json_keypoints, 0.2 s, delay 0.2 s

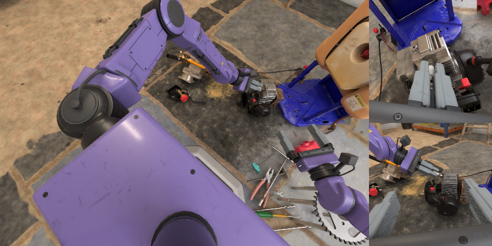R 478 -114 305, 60 77 -20, 80 -59 11, 94. L 648 90 184, 58 -66 -47, -80 -36 -49, 9. Camera 92 40 807, 28 26 -92, 69 -73 0
{"right": {"points": [406.0, -206.7, 329.4, 432.2, -80.1, 298.8, 523.4, -147.4, 311.1]}, "left": {"points": [577.9, 169.7, 240.6, 636.5, 85.3, 177.0, 659.7, 95.7, 191.2]}}

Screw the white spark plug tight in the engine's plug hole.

{"right": {"points": [405.9, -206.6, 329.4, 432.2, -80.0, 298.8, 523.4, -147.3, 311.0]}, "left": {"points": [577.9, 169.7, 240.5, 641.0, 89.0, 177.0, 655.3, 92.0, 190.8]}}
